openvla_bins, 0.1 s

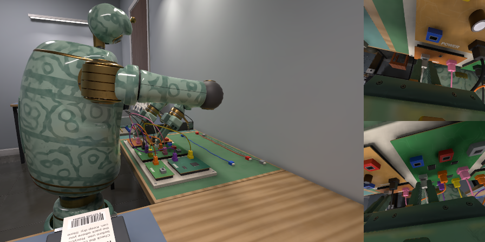R -102 81 929, -57 82 -9, 43 20 -88, 15. L -226 61 1041, -57 81 -10, 42 18 -89, 15. Base. Camera 1121, 1 -98 -20

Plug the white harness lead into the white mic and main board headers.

128 129 128 128 128 128 0 127 129 129 128 128 128 0 128 128 128
